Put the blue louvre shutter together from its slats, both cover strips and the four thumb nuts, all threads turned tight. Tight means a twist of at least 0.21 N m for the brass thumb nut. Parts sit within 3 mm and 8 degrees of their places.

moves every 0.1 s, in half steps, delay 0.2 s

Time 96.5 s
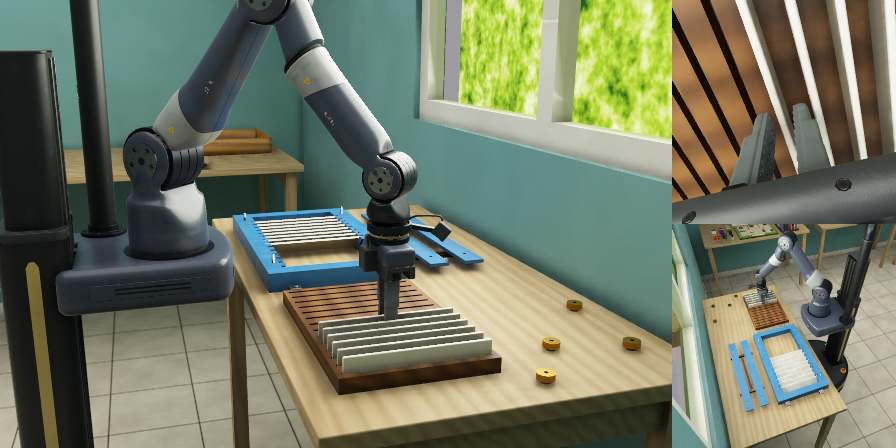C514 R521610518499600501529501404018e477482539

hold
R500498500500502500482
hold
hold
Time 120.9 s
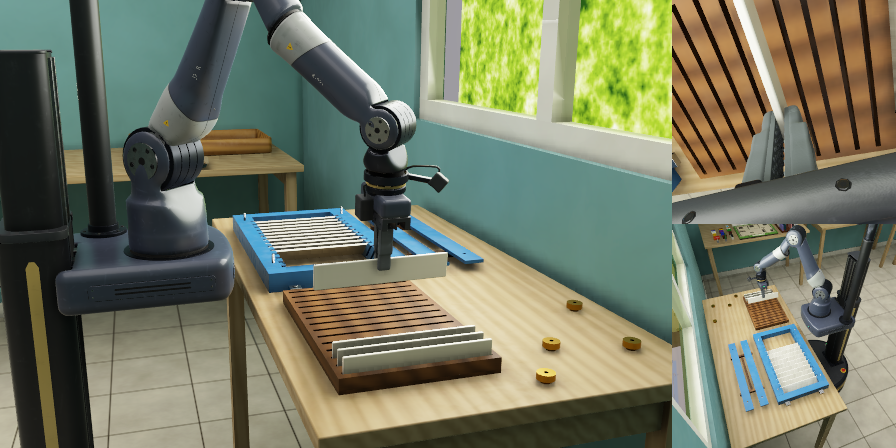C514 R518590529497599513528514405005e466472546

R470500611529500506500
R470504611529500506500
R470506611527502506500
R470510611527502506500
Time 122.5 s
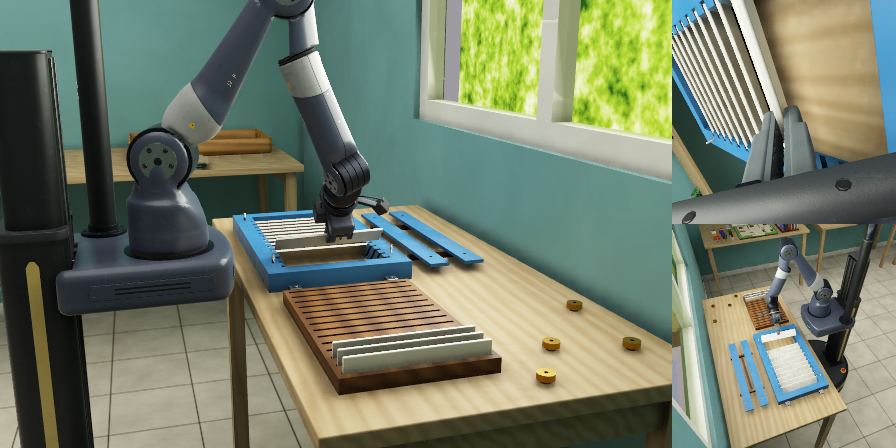C514 R495601612484570569519571432005e480479569

hold
hold
hold
R500498498
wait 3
R497510508
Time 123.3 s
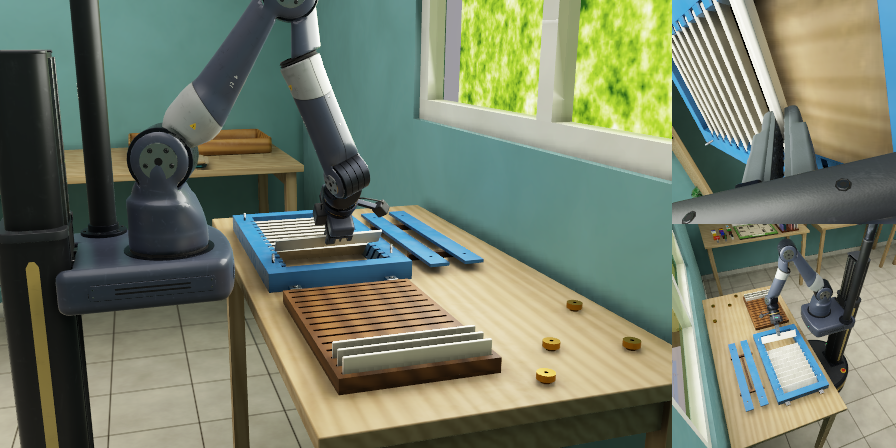C514 R495602613484570569519571432005e481480570

R495518516
R493516515
R493510509500500498500
R493510509
R495512512500498502500
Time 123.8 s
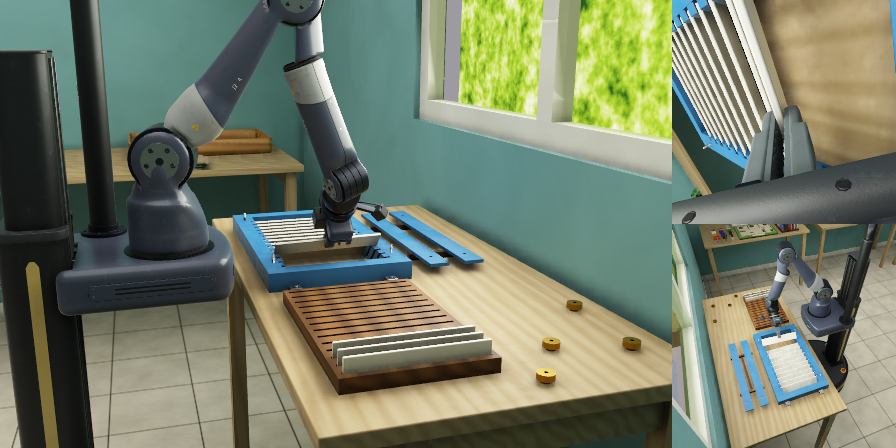C514 R495605616484570569519571432005e483482572

R496520520498496504500
R494528527498494504500
R492530531498496504500
R492528529
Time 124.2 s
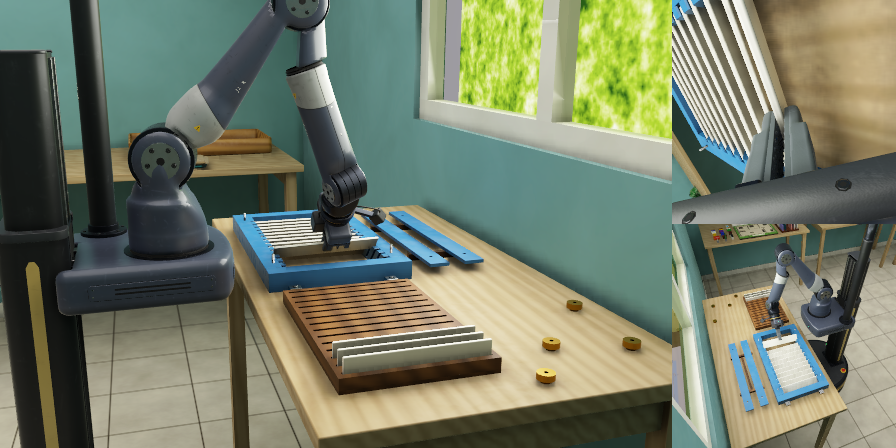C514 R494608619482571569520571432005e485484575

R493518517
hold
hold
R500498498500500500510
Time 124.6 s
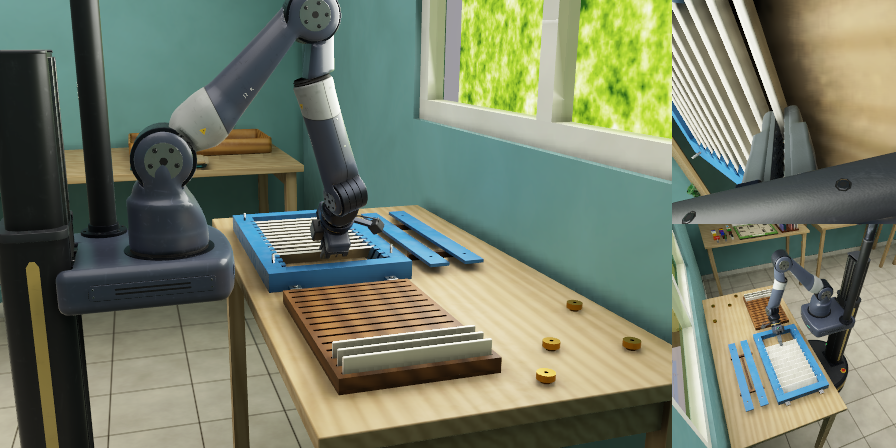C514 R492614624480571568520571432005e489489580

R500498498500500500509
hold
R498500500
hold
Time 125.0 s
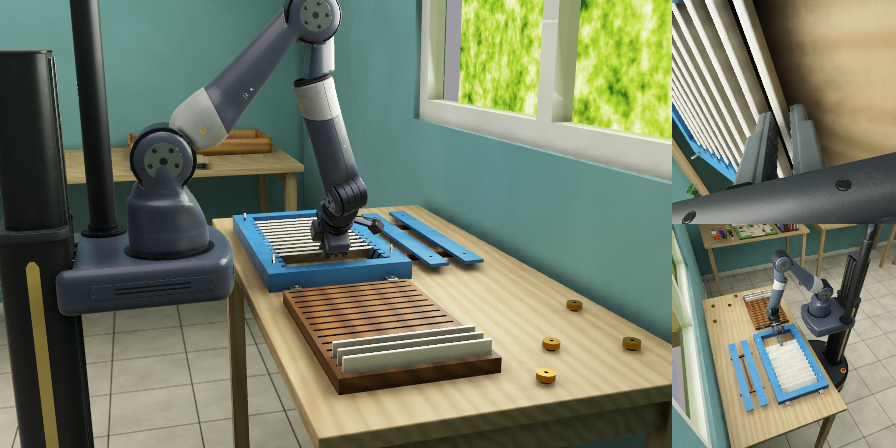C514 R492613624480571568520571432014e489489580

hold
hold
R505482482
R509464463500500500504
R516454443498500498500
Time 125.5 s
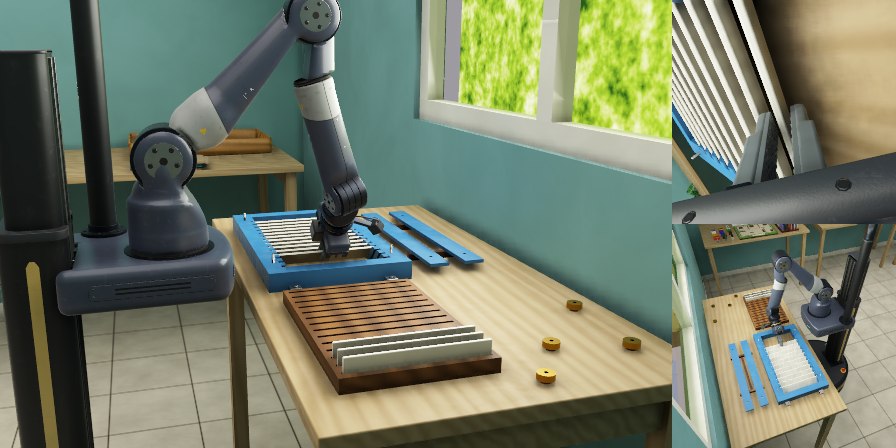C514 R492613624479571568519571432014e489489581

R518456426494500496500
R521462412488500497500
R525470404482500495500
R528476396477500494500
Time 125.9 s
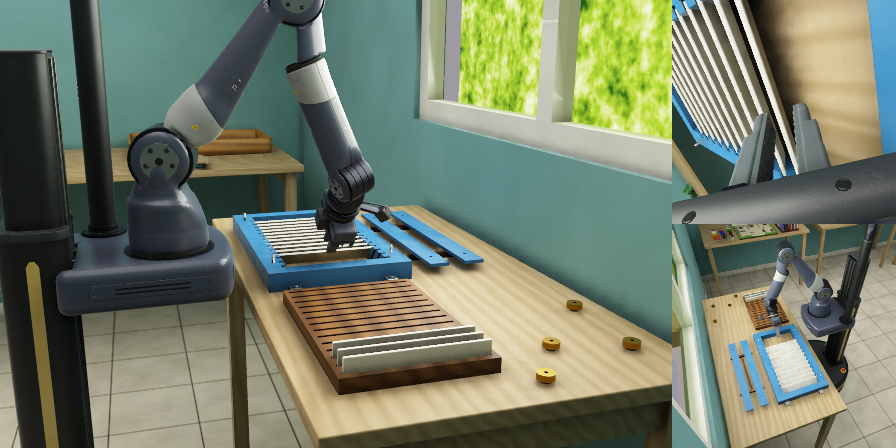C514 R496604611481573566521568430018e483482571

R528480396477500494500
R528482396477500494500
R528486394477500494500
R528488392477500494500
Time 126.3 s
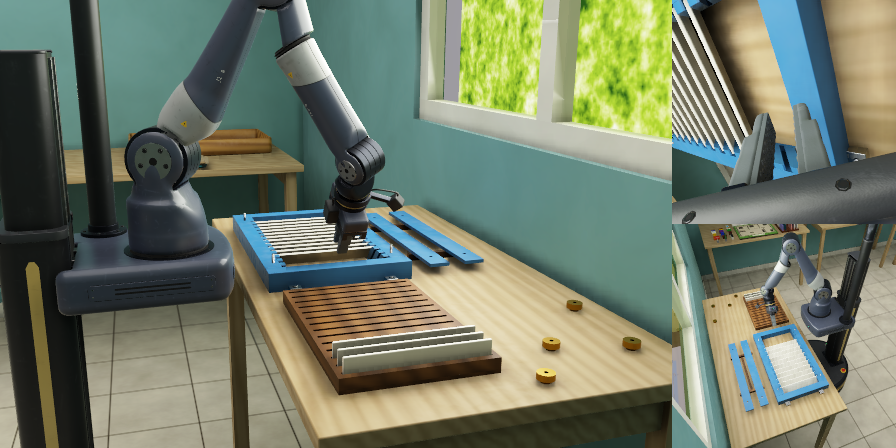C514 R502599589484583554523556420018e475475561

R528488394477498494500
R528490394477498494500
R530492393477500494500
R530492391475500494500
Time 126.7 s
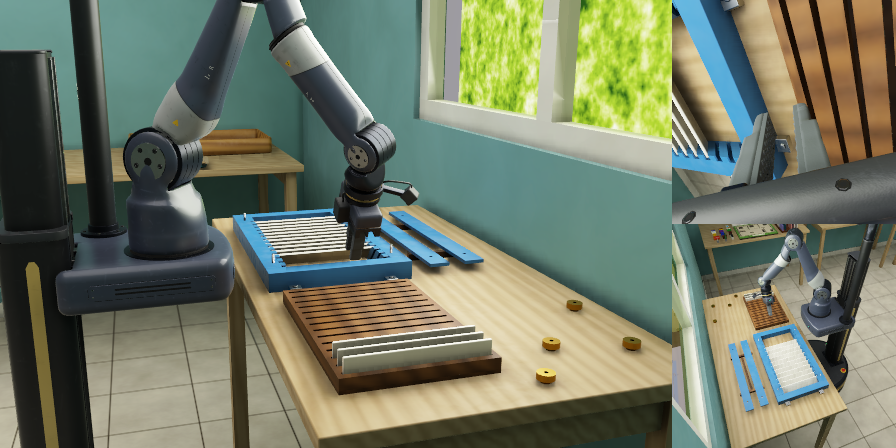C514 R508596566488591540526541413018e470473554

R530492391475500494500
R528494392477500494500
R528496394477500494500
R530496393477500494500
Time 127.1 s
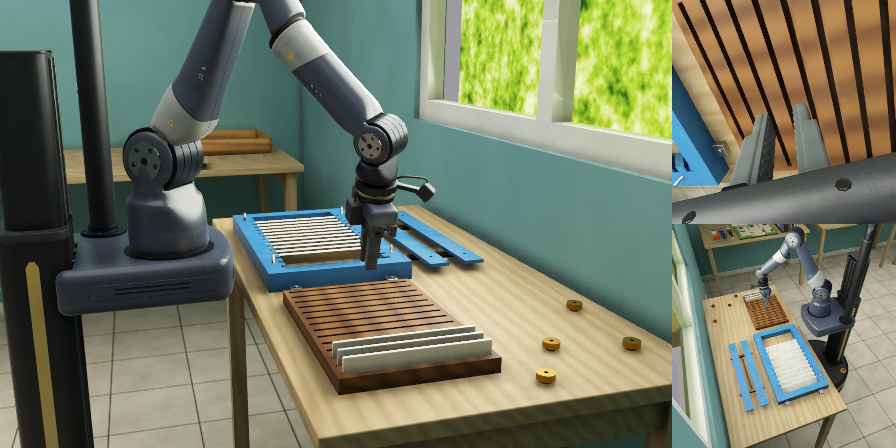C514 R514595543493597524527525407018e468473548

R530496393477498492500
R528496398477498494500
R525498404479500494500
R522500420488500495500
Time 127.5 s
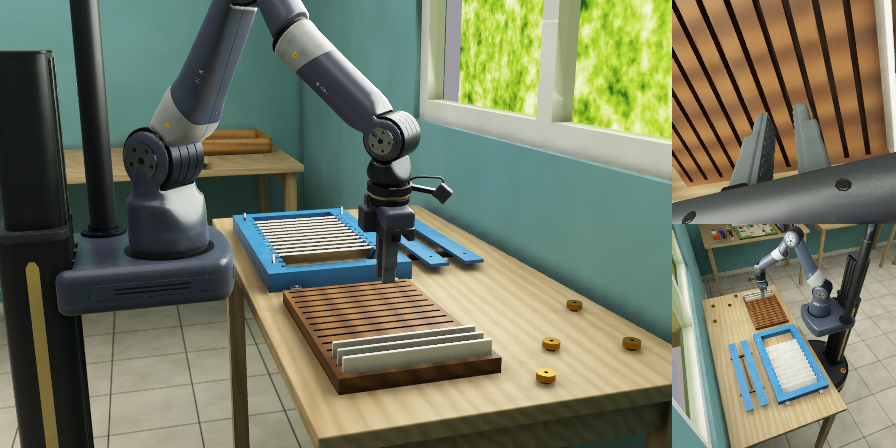C514 R521594519498600508528509405018e469475542

R517502436494500498500
R509500463
hold
hold
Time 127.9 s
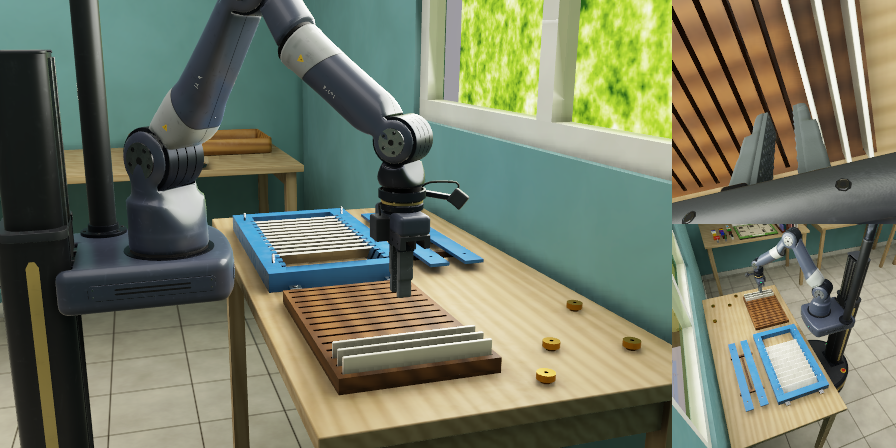C514 R525594503500600501528501404018e471478536

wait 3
R500500502
hold
R498500502
R498498502
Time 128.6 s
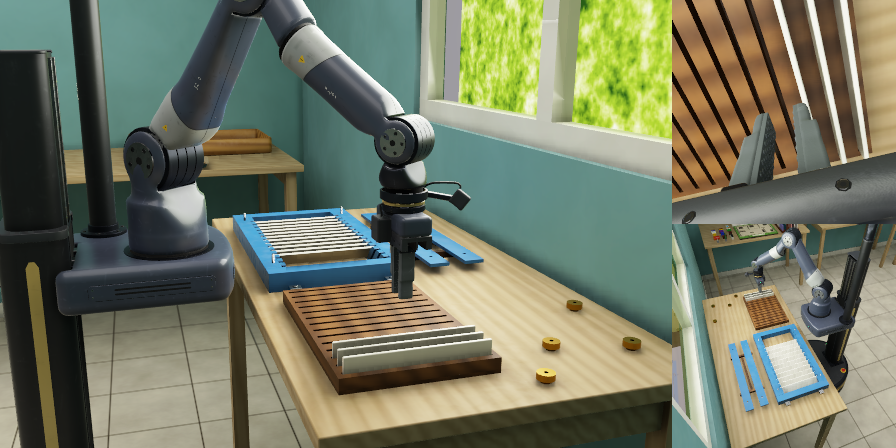C514 R525594503500600500528500404018e471479535

hold
hold
R503520488
R506542475
R504554476
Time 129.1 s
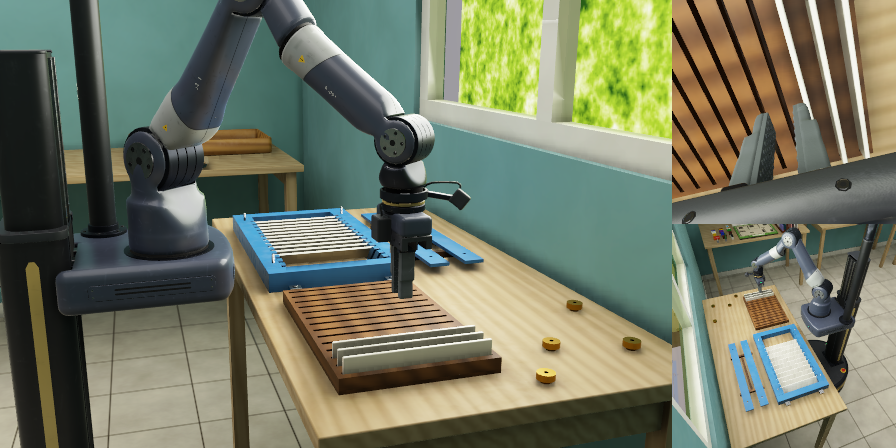C514 R525594503500600500528500404018e471479536

R503552486
R502550494
R500546498
R500530500
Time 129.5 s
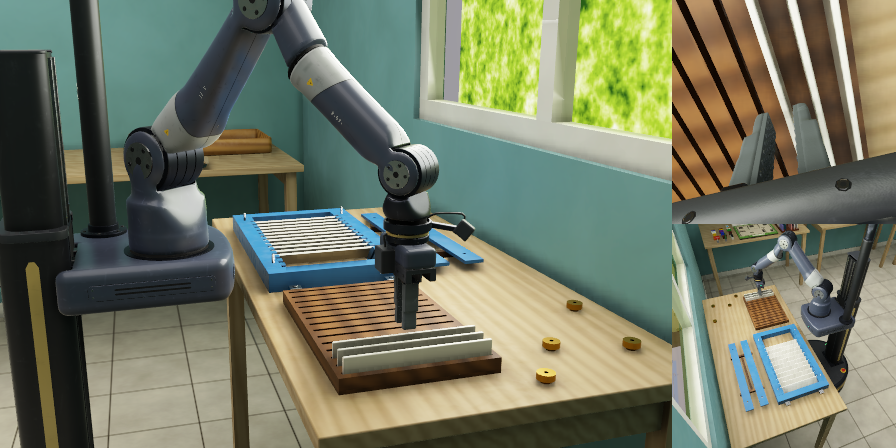C514 R526604499500600501528501404018e477485530

R498512500
R498502500
hold
hold
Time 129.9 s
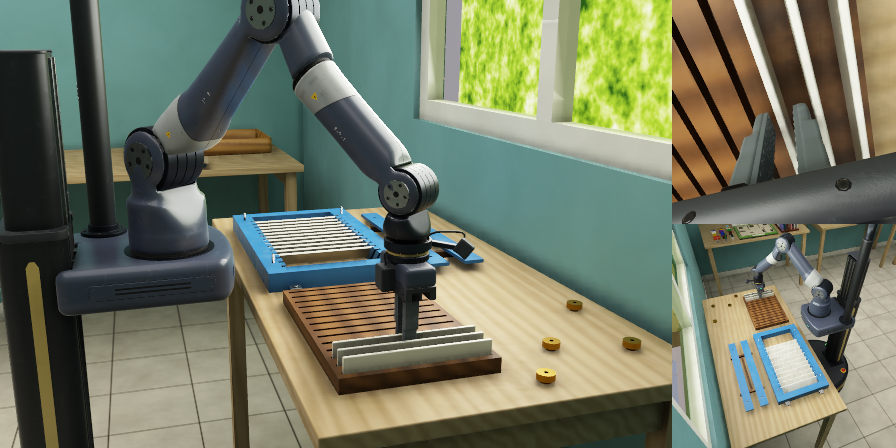C514 R527611499500600500528500404018e479489528

R500498502500500500482
hold
hold
hold
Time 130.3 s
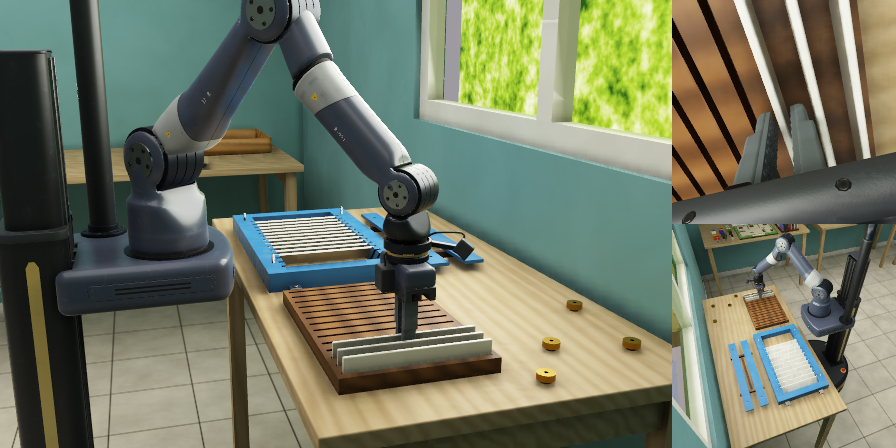C514 R527611499500600500528500404010e480489528

hold
hold
R498492500
R498482500
R498466500
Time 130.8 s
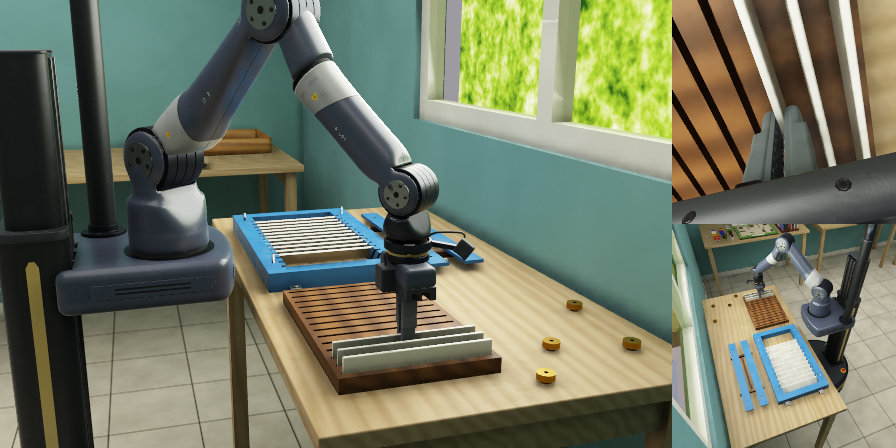C514 R527611499500600500528500404005e480489528

R498452502
R495438514
R490432533
R483440562506500502500
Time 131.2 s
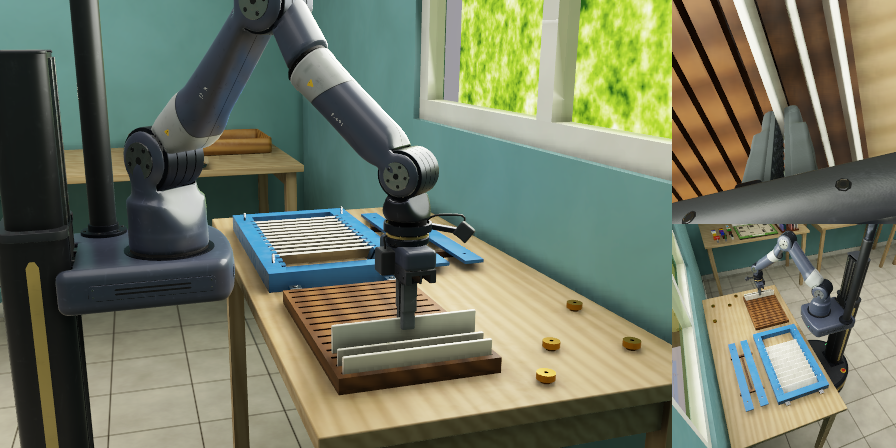C514 R527603499500600500528500404005e477485530

R475452586514500503500
R472466602520500504500
R470478609525500506500
R470486611527502506500
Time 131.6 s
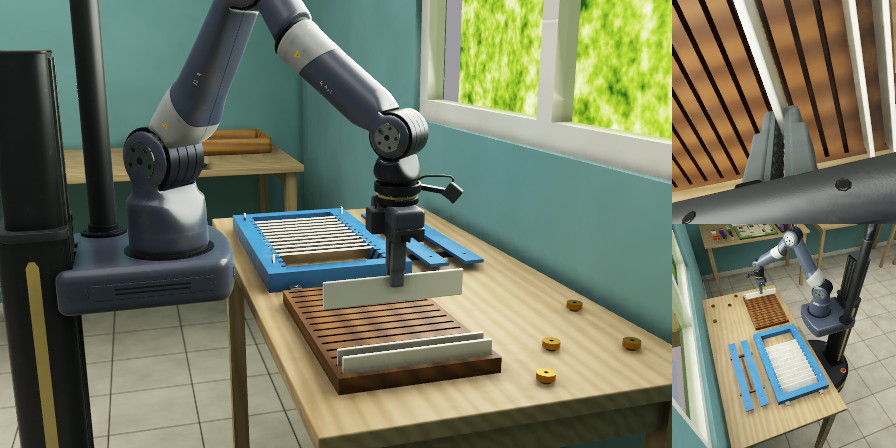C514 R522591514499600506528507404005e469476539

R468492611527502506500
R468498611529500506500
R470500611529500506500
R470504611527500506500
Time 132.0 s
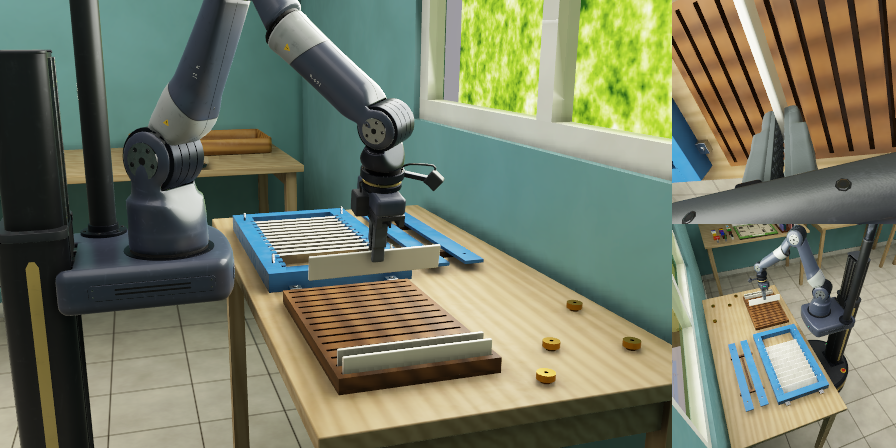C514 R517589534495597522527523406005e465472546

R470508609527500506500
R470510611527500506500
R470512611529502506500
R472516608529502506500
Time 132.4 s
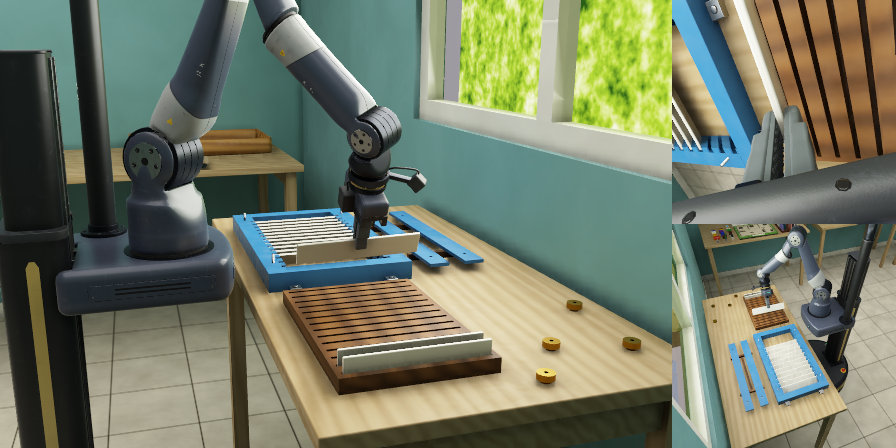C514 R509590561490590543525544414005e465471551

R472518606527500506500
R472522604527500506500
R472526602527500506500
R477528592520502504500
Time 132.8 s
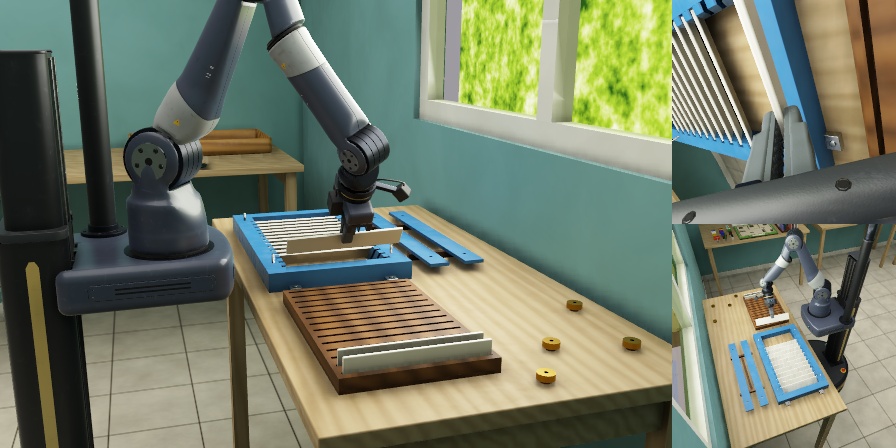C514 R504593581487581557522559422005e470472556

R480530578512502503500
R484530557506500502500
R489526539
R495514518
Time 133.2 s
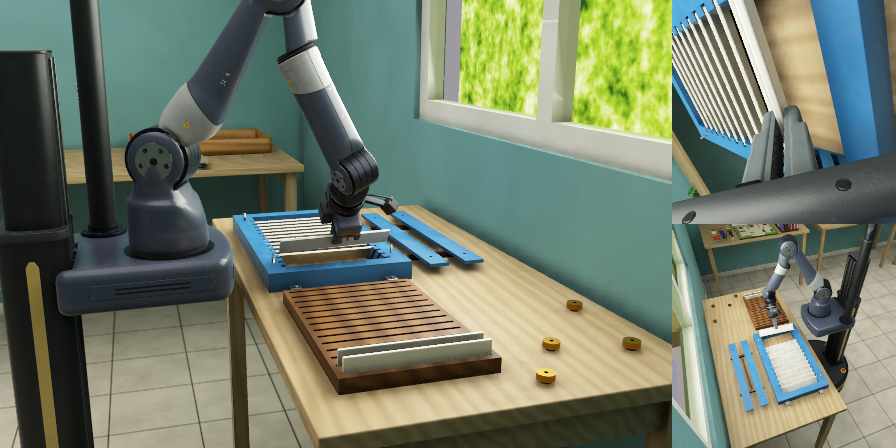C514 R498599602484571569520570432005e478477562

R498504504
hold
hold
hold
hold
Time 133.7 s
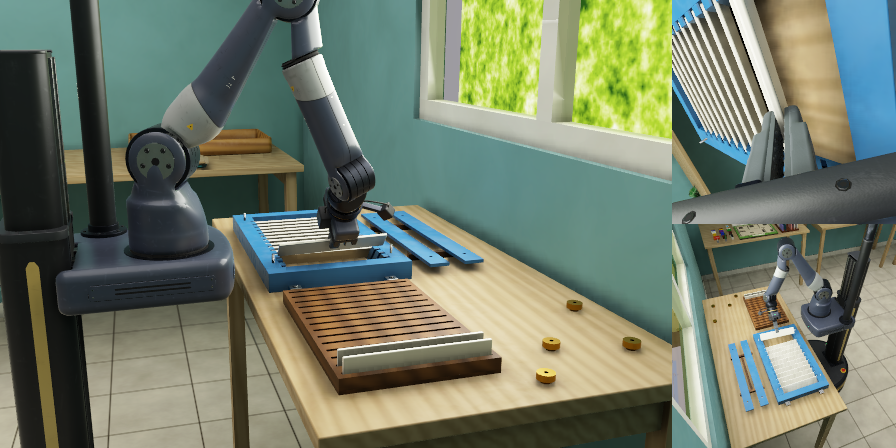C514 R498602606484571569520571432005e481480565

R500500498
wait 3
R497508508
R493514515502500500500
R491514515
R493510509
R495510508
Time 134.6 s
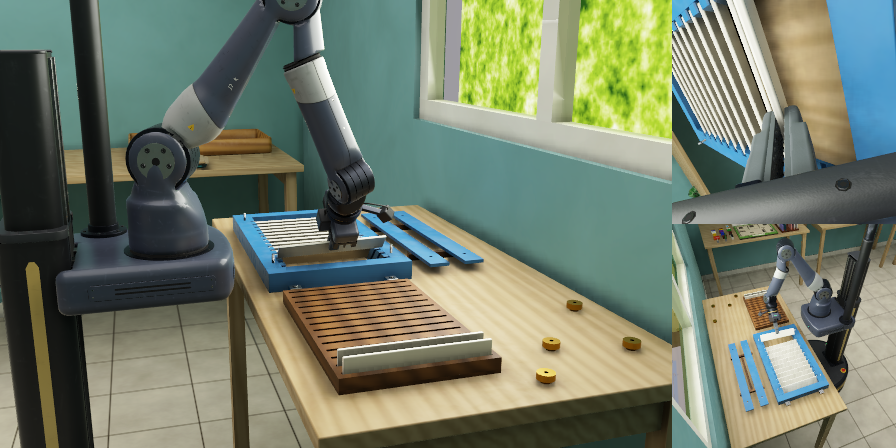C514 R497604607484570569520571432005e483481566

R495512512500498500500
R494520521498496502500
R494528529498494506500
R492532531498496504500
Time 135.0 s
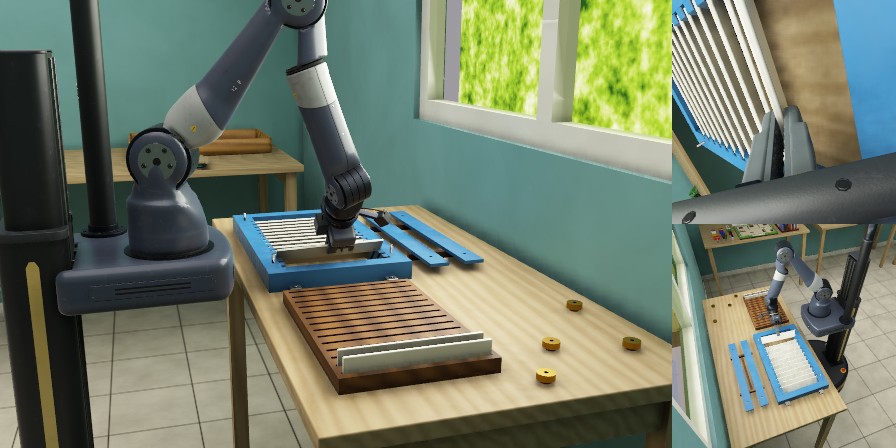C514 R496606609484570570520571433005e485483568

R492530529
R493518517
hold
hold
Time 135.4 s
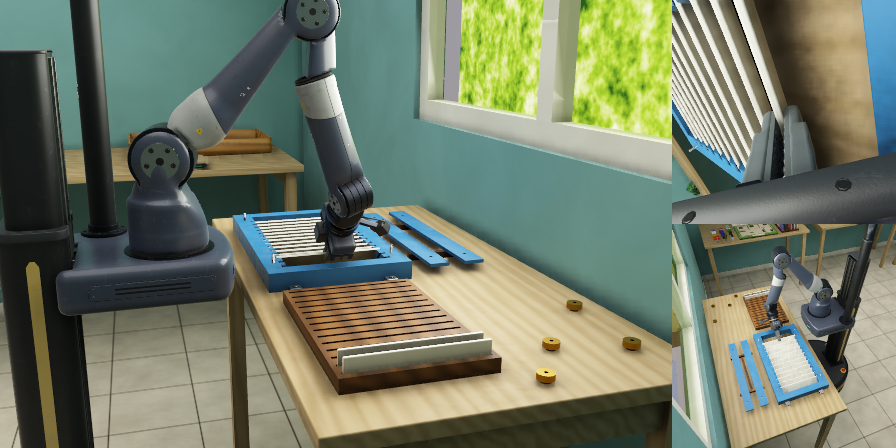C514 R495613616480570568520571432005e490489574

R500498498500500500510
R500498498500500500509
hold
R498500500
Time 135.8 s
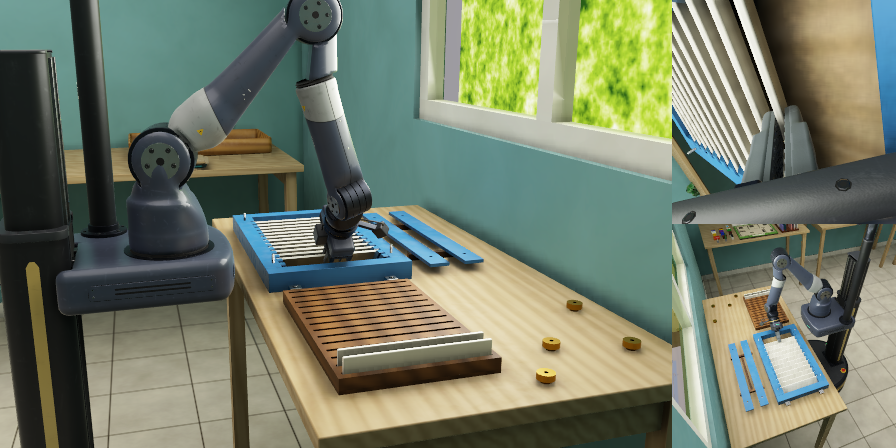C514 R494613617480570568520571432010e490489574

hold
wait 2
R505482482
R509464463500500500504
R514456443498500498500
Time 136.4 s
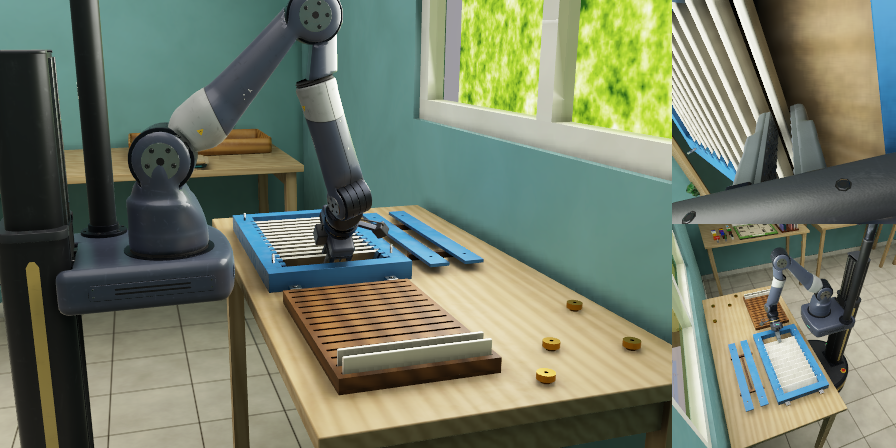C514 R494613617480570568520571432014e490489574

R518456426492500499500
R523462414486500497500
R527470404481500493500
R526476398479500494500
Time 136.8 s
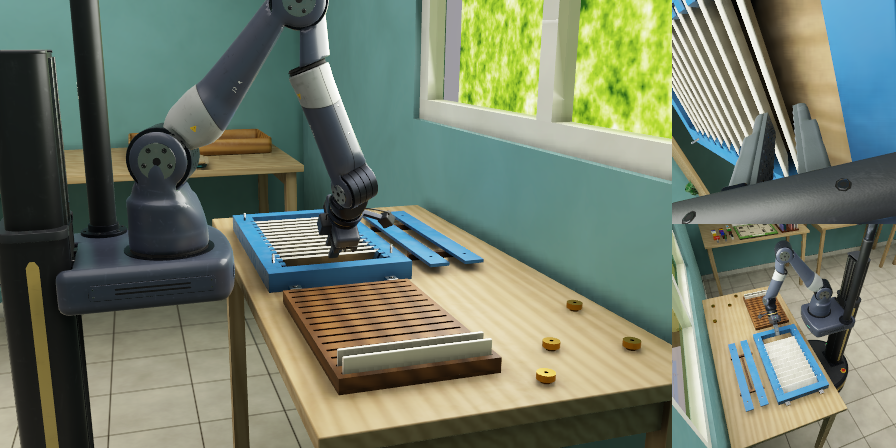C514 R497605606481572566520569431018e484482566

R526480396477500494500
R528482396477500494500
R528484394477500494500
R528488394477498494500
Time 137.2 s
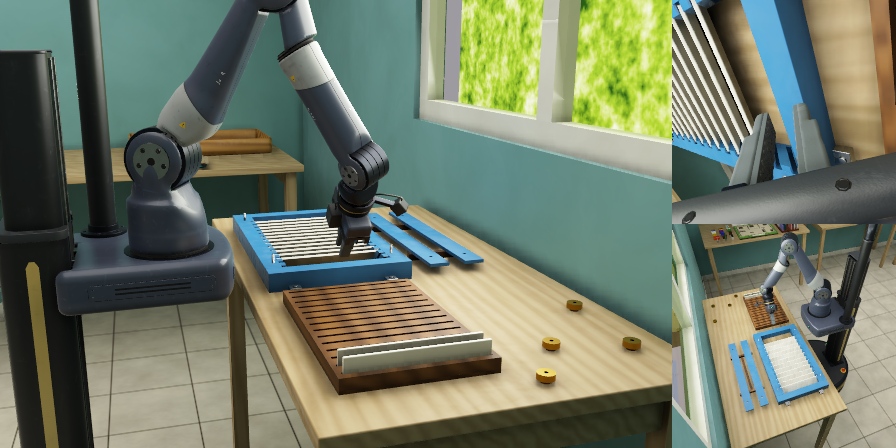C514 R503600584484582555523558421018e475476557

R528490394477498494500
R528490394477500494500
R528490394475500494500
R528492394475500494500
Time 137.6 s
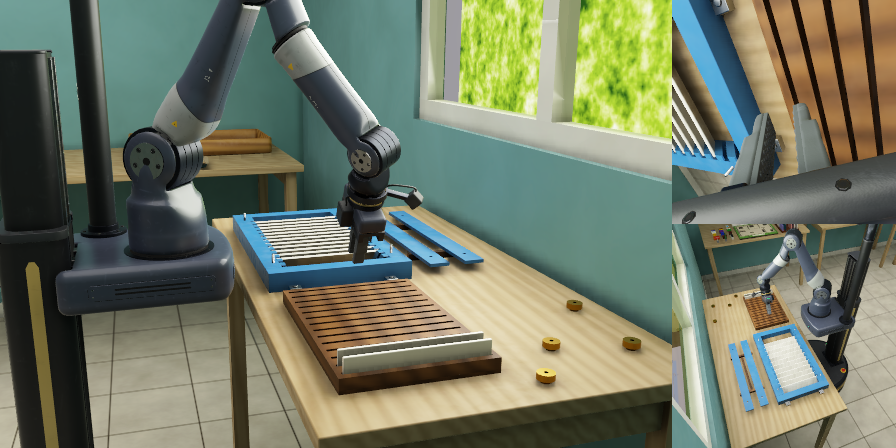C514 R510597562488590542526543414018e471474551

R528492394477500494500
R528494392477500494500
R528496394477500494500
R528496394477500494500
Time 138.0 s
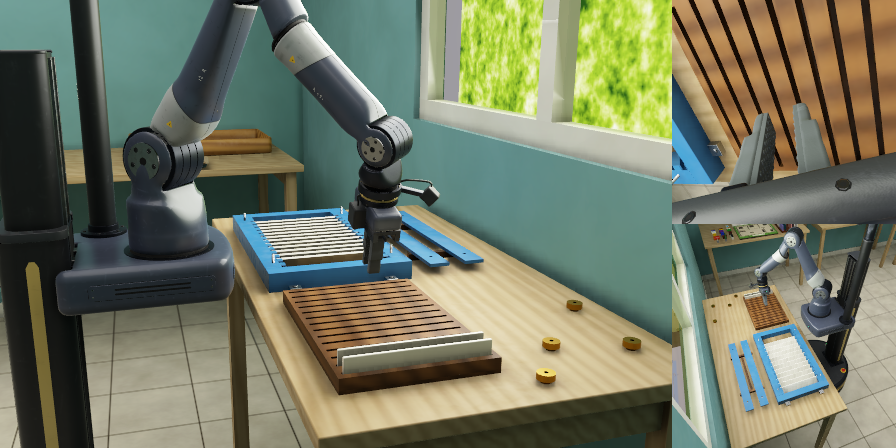C514 R516595539493596526527527408018e469474545

R528496394477500494500
R526496400477500494500
R527498406479498494500
R522500420488498495500
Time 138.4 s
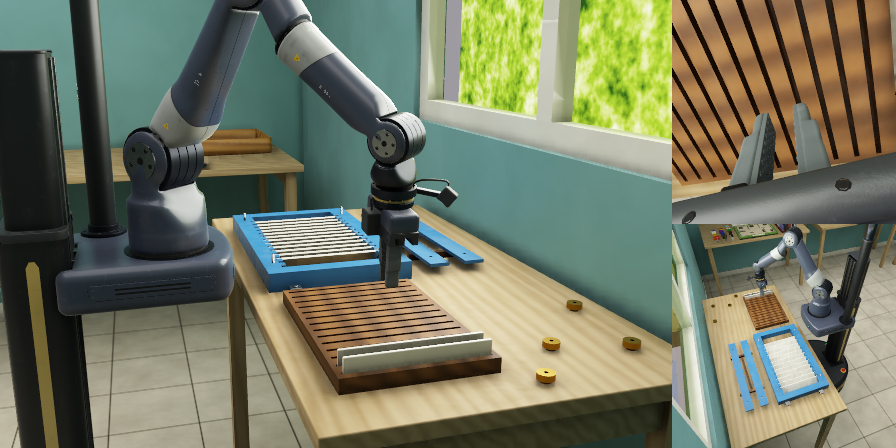C514 R521594518496599512528513405018e470477539

R515500439494500498500
R508500467
R501500490
hold
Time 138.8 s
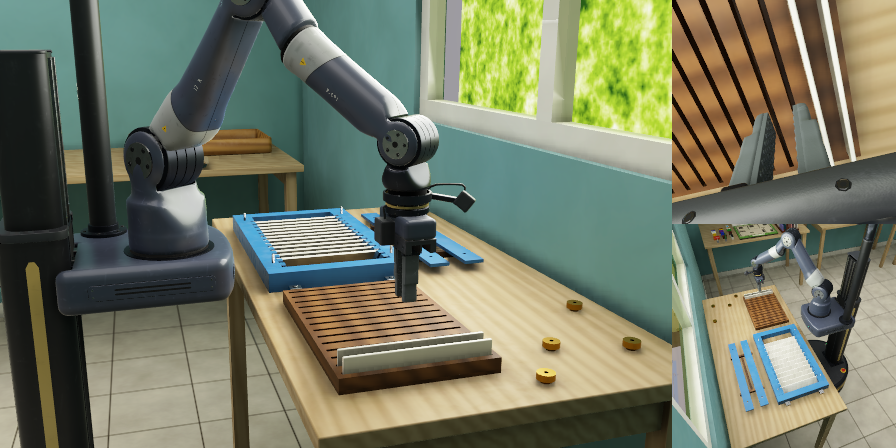C514 R526594499500600501528501404018e472481533

hold
hold
R500498502
R500498504
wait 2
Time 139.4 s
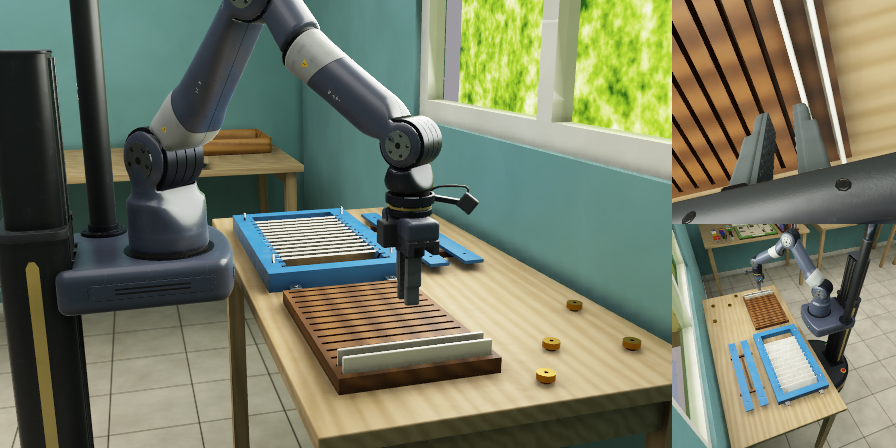C514 R527594497500600500528500404018e473481532

hold
R503520488
R506542477
R506554477
R505552486
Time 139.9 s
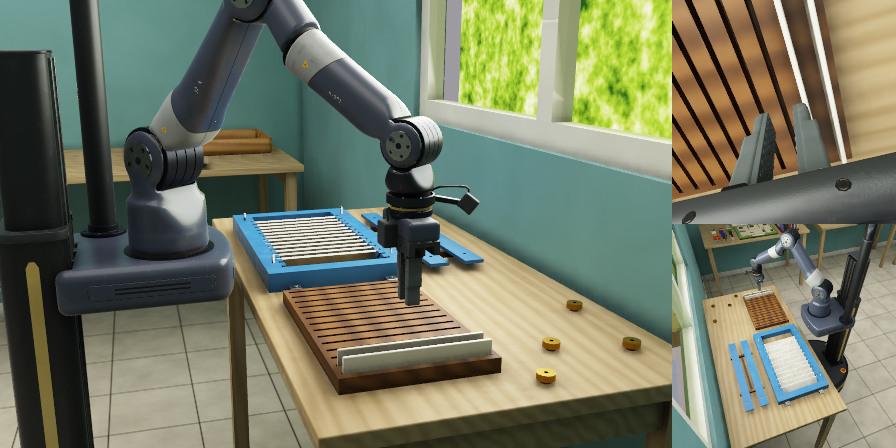C514 R528595496500600500528500404018e473482531

R501552492
R500546498
R498530500
R498514502
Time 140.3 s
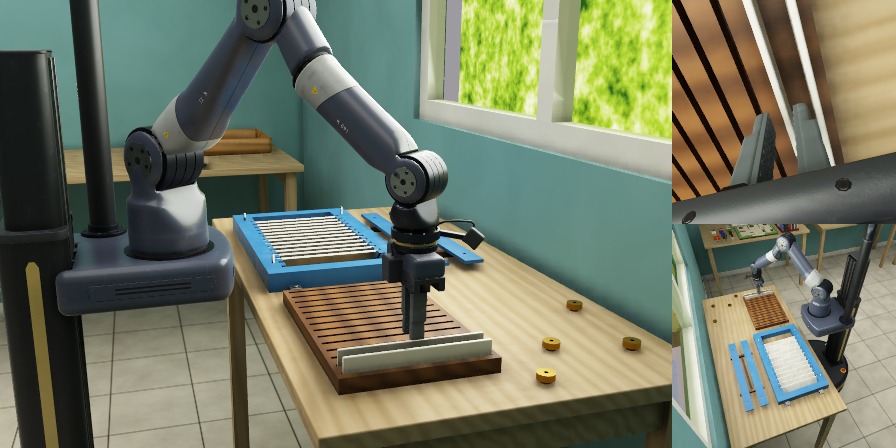C514 R529607492500600501528501404018e479489526

hold
hold
R498498500500500498482
hold
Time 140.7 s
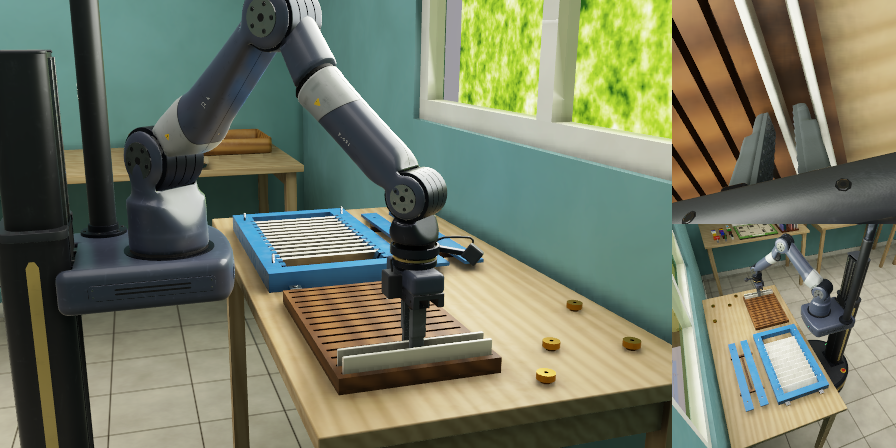C514 R529611492500600500528500404018e480492525

hold
hold
hold
hold
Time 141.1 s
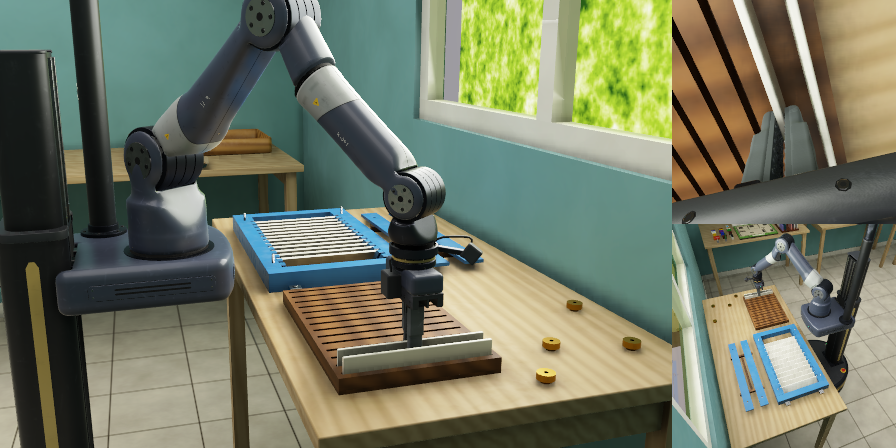C514 R529611492501600500528500404005e480491525

hold
hold
R498500500
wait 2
R498492500
R498482500
R498466500
R498452502
R495438514
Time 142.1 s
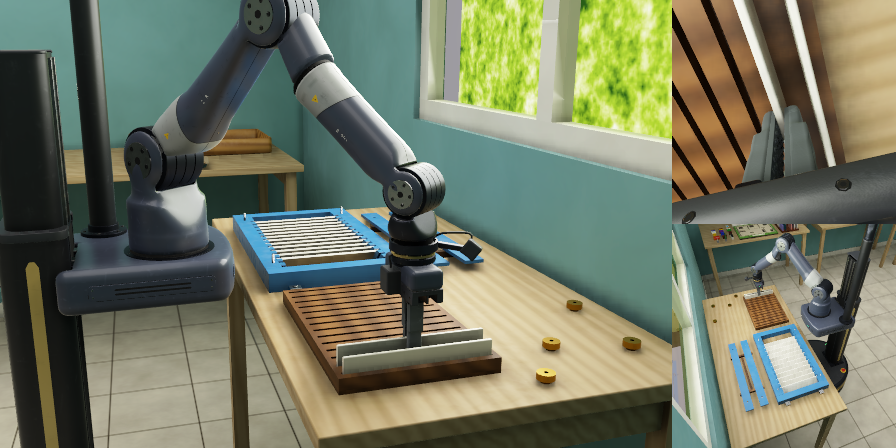C514 R528609492500600500528500404005e479491525

R490432533502500502500
R483438562506500504500
R477452586512500503500
R472466600520500504500
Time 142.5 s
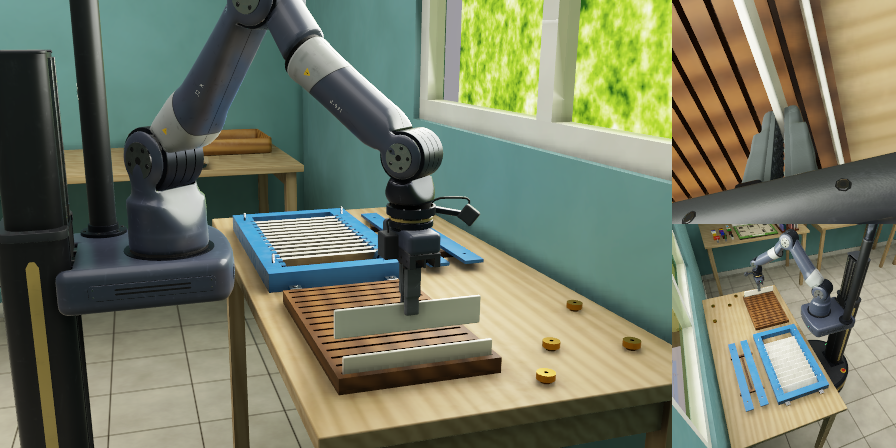C514 R527596497500600501528501404005e474483530

R470476607525502506500
R470486609527502506500
R470492611527500506500
R470498611529500506500
